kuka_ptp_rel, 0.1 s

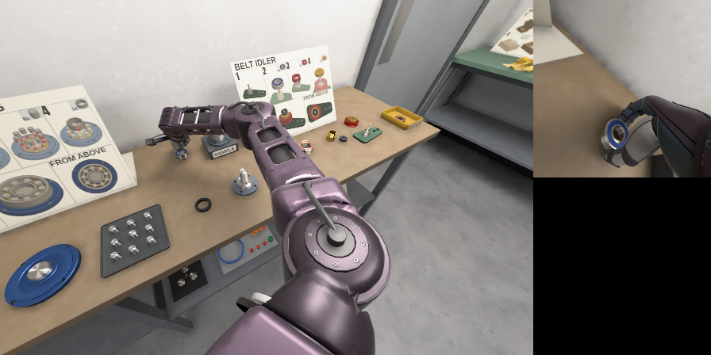R joints 84 49 -96 62 61 -54 57, 641 -381 13, 0 0 -100, 86 -50 0, 43, tips 13 10 105, 20 67 106, 5 66 106, -8 34 55, -18 33 50. Torso joints 618. Base. Camera 92 -71 478, 34 -58 -74, -86 -51 0

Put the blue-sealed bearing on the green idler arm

GRIP(36.0)
SET_thumb({thumb_x 0.0, thumb_y 9.8, thumb_z -0.9})
SET_index({index_x 0.1, index_y -1.8, index_z -0.9})
SET_middle({middle_x 0.0, middle_y -5.1, middle_z -0.5})
